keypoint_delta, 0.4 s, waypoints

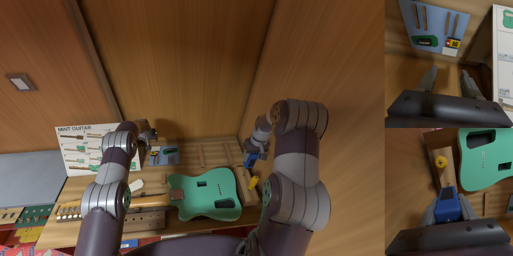R 279 651 465, 0 100 1, -99 0 -10, 46. L -247 737 660, -2 91 42, -100 1 -7, 56. Base. Camera 883, 0 70 72, 100 0 0

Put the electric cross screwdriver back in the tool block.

R499504500491500500511500502 L500500500 B500500500
